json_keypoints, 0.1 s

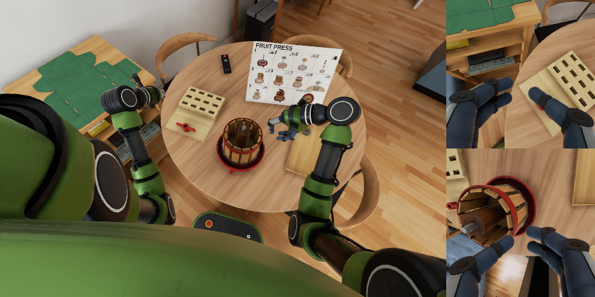R 482 -67 1007, 2 28 -96, -8 -96 -28, 16, tips 0 -17 145, 12 16 146, -12 16 147. L 486 439 1000, 40 40 -82, 71 -71 0, 20, tips 0 19 146, 12 -19 147, -12 -18 147. Base. Camera 91 18 1619, 41 12 -90, 29 -96 0
{"right": {"points": [479.3, -100.4, 1122.6, 483.7, -50.1, 1012.2, 480.9, -84.7, 1002.3], "thumb": [0.0, -17.4, 145.2], "index": [11.5, 15.8, 146.4], "middle": [-11.5, 15.8, 146.8]}, "left": {"points": [437.8, 390.8, 1098.1, 500.4, 425.0, 999.5, 471.8, 453.6, 999.5], "thumb": [0.0, 19.1, 145.6], "index": [11.5, -18.5, 146.6], "middle": [-11.5, -18.3, 146.6]}, "base": [0.0, 0.0, 0.000]}

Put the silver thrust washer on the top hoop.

{"right": {"points": [479.4, -100.5, 1122.6, 485.3, -31.1, 1017.7, 479.3, -103.8, 996.8], "thumb": [0.0, -43.5, 150.3], "index": [11.5, 41.0, 151.0], "middle": [-11.5, 43.0, 150.9]}, "left": {"points": [437.9, 390.6, 1098.1, 500.6, 424.7, 999.6, 471.7, 453.6, 999.6], "thumb": [0.0, 19.0, 145.4], "index": [11.5, -18.3, 146.5], "middle": [-11.5, -18.3, 146.5]}, "base": [-0.2, -0.1, 0.000]}
